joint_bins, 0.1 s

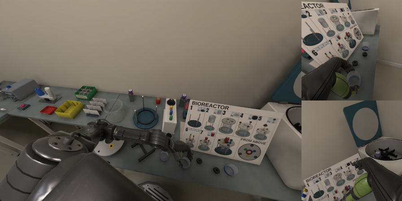R joints -2 56 33 128 -99 71 -117, 420 -309 1140, 29 77 -57, 93 -36 -1, 96, tips 15 -12 123, 21 106 124, 4 106 125, -13 107 122, -28 104 102. L joints 31 36 -69 122 31 -52 59, 317 -35 851, -24 -45 -86, -88 48 0, 37, tips 15 -20 124, 23 -72 125, 6 -72 125, -10 -40 61, -21 -39 55. Torso joints 458. Base. Head 30 44. Camera 93 39 1432, 63 36 -69, 50 -87 0

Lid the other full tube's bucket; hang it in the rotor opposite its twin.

128 128 128 128 128 128 128 255 128 128 128 128 128 128 128 128 128 128 128 128 128 128 128 137 135 133 136 139 121 132 59 128 128 128 128 128 128 128 128 128 128 128 127 128 128 127 128 128 128 128 128 128
